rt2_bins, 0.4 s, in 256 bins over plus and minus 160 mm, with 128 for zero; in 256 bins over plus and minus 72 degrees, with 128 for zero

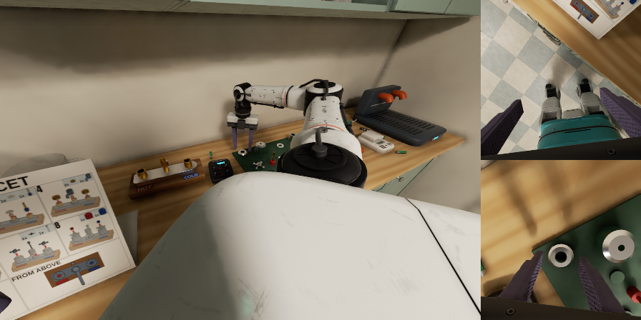R 292 -694 48, 0 -1 -100, -99 -13 0, 60. L 304 29 324, 0 0 -100, 0 -100 0, 128. Base. Head -71 39. Camera 97 -81 495, 25 -73 -63, -95 -32 0

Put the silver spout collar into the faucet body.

0 128 128 108 128 128 128 136 128 128 128 128 128 128 0 128 128 128 128 128
